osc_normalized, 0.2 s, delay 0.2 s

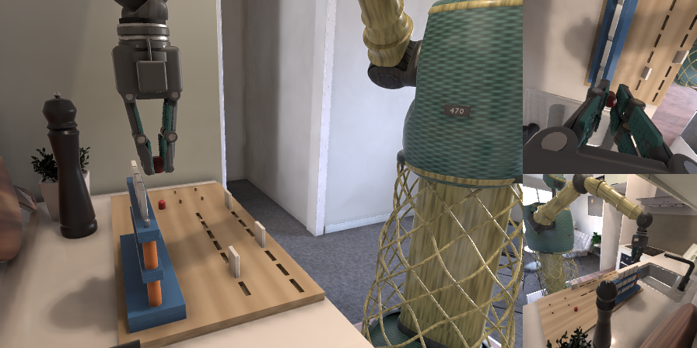R 942 -234 253, -1 0 -100, -89 46 1, 13. Base. Camera 1230 186 381, -74 -60 -30, -63 78 0

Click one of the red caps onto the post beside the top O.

[0.039, 0.017, -0.119, 0.001, 0.002, -0.010, 0.99, 0.000, 0.000, 0.000]
